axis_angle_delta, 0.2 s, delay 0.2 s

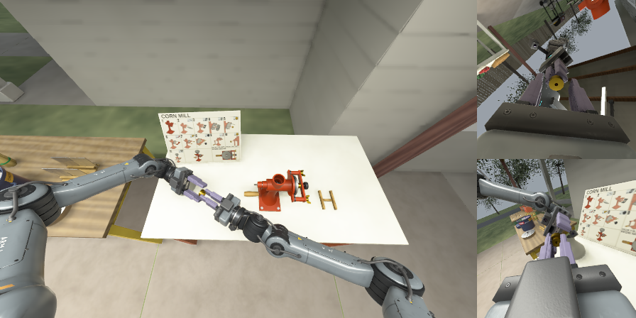R 392 175 262, 33 94 -4, 93 -34 -13, 17. L 401 200 260, -33 -94 8, 69 -18 70, 51. Base. Camera 227 15 830, 52 12 -85, 22 -98 0

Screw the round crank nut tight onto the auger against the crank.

right position: 0.0 0.1 0.0; gripper: 4.1
left gripper: 0.0
base: 0.0 0.0 0.0
